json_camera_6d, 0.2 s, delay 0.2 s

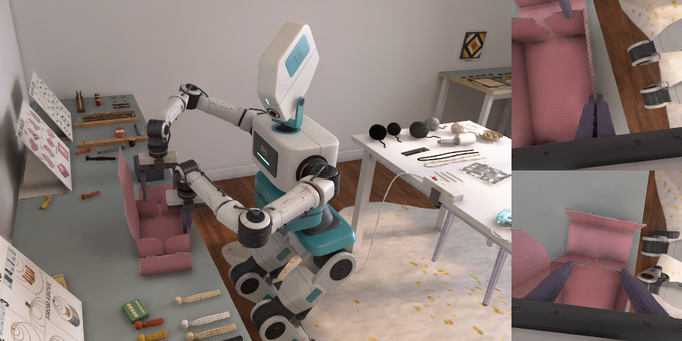R -345 91 1581, -5 89 45, 96 -8 27, 95. L -235 194 1489, -12 74 66, 97 -7 25, 3. Base. Camera 907, 4 -89 -46
{"right": {"position": [-0.345, 0.091, 1.581], "rotation": [-0.276, -0.443, 0.853, 0.960, -0.077, 0.270], "gripper": 0.095}, "left": {"position": [-0.235, 0.194, 1.489], "rotation": [-0.233, -0.668, 0.707, 0.965, -0.070, 0.252], "gripper": 0.003}, "base": [0.000, 0.000, 0.000]}

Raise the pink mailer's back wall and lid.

{"right": {"position": [-0.347, 0.102, 1.588], "rotation": [-0.276, -0.443, 0.853, 0.961, -0.108, 0.255], "gripper": 0.096}, "left": {"position": [-0.237, 0.196, 1.490], "rotation": [-0.233, -0.668, 0.707, 0.965, -0.070, 0.251], "gripper": 0.000}, "base": [0.000, 0.000, 0.000]}
